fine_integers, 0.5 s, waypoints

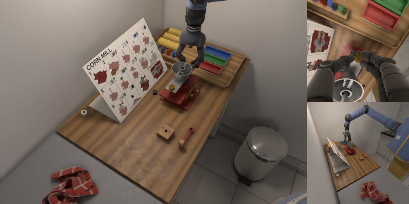R 790 -342 143, -2 -2 -100, -77 -64 3, 14, tips 0 -20 176, 15 16 178, -15 16 178. Base. Camera 221 301 873, 51 -39 -77, -60 -80 0
79009,-34193,14321,28241,-13188,-234,1390,0,-2036,17572,1517,1625,17779,-1517,1581,17751,0,0,0

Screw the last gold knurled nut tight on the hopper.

79082,-34243,14348,27109,-15426,-304,44,0,-206,16822,1517,156,17148,-1517,59,17081,1,8,0
